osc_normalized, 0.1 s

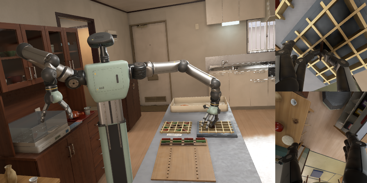R 444 -326 357, 0 0 -100, 0 100 0, 126, tips 0 -75 145, 23 74 147, 0 74 147, -23 74 147. L 260 706 57, -5 -14 -99, -28 95 -12, 0, tips 0 9 144, 23 -78 145, 0 -8 146, -23 -78 145. Base. Camera 1659 -128 687, -96 20 -20, 23 97 -11

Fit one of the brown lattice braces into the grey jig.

[0.000, 0.000, 0.000, 0.000, 0.000, 0.000, -1.00, 0.000, 0.000, 0.000, 0.000, 0.000, 0.000, 0.000, 0.000, 0.000, 0.000, 0.000, 0.000, -0.003, -0.001, -0.012, 0.007, -0.036, 0.000, 0.99, 0.000, 0.000, 0.000, 0.000, 0.000, 0.000, 0.000, 0.000, 0.000, 0.000, 0.000, 0.000, 0.000, 0.000, 0.000]
